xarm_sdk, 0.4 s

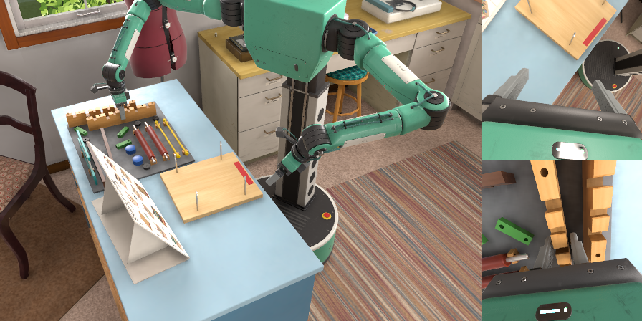R 423 -614 48, 0 0 -100, -55 -84 0, 28. L 562 244 237, -2 -53 -85, -100 4 1, 110. Base. Camera 1602 760 1267, -64 -41 -65, -54 84 0
right.set_servo_cartesian([422.9, -614.2, 48.1, -179.9, 0.2, -33.1])
right.set_gripper_position(220)
left.set_servo_cartesian([562.0, 243.5, 236.8, 179.6, -31.8, -91.9])
left.set_gripper_position(850)
base.move(0.0, 0.0, 0.0)

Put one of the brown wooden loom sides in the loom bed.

right.set_servo_cartesian([423.0, -614.4, 43.3, -179.8, 0.1, -33.1])
left.set_servo_cartesian([561.8, 243.7, 236.6, 179.6, -31.8, -91.9])
